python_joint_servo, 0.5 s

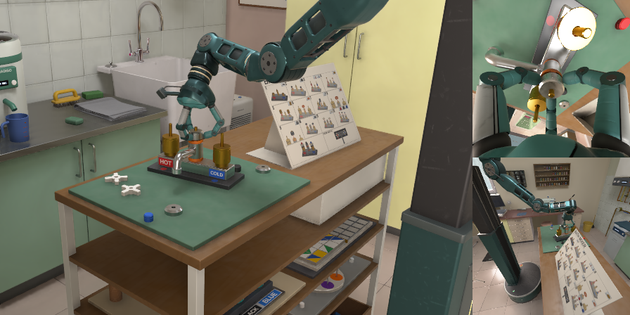R joints 6 42 54 39 -106 80, 582 15 119, 0 0 -100, 21 -98 0, 39, tips 0 -27 136, 25 14 136, -24 14 136. Torso joints 833. Base. Camera -417 900 568, 65 -68 -35, -71 -70 4
arm.servo_j([0.103, 0.735, 0.940, 0.686, -1.848, 1.396])
arm.gripper.move(0.039)
arm.move_thumb(0.000, -0.027, 0.136)
arm.move_index(0.025, 0.014, 0.136)
arm.move_middle(-0.024, 0.014, 0.136)
torso.move(0.833)
base.move(0.000, 0.000, 0.000)

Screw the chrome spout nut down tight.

arm.servo_j([0.077, 0.859, 0.693, 0.574, -1.964, 1.011])
arm.gripper.move(0.019)
arm.move_thumb(0.000, -0.021, 0.134)
arm.move_index(0.014, 0.009, 0.132)
arm.move_middle(-0.014, 0.008, 0.132)
